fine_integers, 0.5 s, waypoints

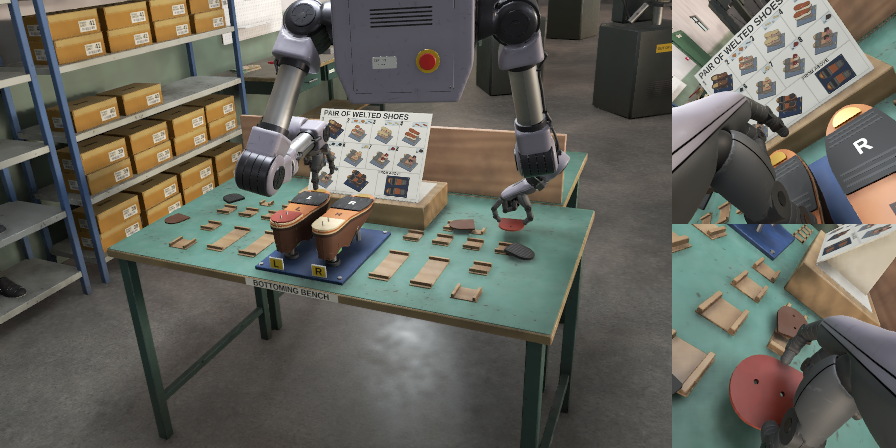R 429 -259 38, 0 0 -100, 31 95 0, 41, tips 14 9 117, 24 85 117, 5 45 63, -12 43 55, -28 40 51. L 306 290 220, 16 0 -99, -97 19 -15, 57, tips 15 3 124, 25 -95 125, 5 -43 74, -11 -40 66, -27 -38 60. Base. Camera -1401 -156 837, 89 22 -40, 21 -98 -7
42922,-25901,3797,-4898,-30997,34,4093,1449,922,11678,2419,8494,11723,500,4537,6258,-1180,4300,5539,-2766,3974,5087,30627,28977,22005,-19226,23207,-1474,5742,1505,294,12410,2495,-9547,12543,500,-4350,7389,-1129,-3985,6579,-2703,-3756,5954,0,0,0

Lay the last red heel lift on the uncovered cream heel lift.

29799,-25225,18496,-2303,-31006,156,2586,1686,2112,11474,2338,7157,11505,500,4548,6260,-1158,4222,5593,-2745,3983,5079,30627,28974,22003,-19227,23204,-1473,5726,1523,320,12409,2462,-9601,12537,500,-4351,7400,-1131,-3984,6589,-2721,-3810,5931,2,13,-1
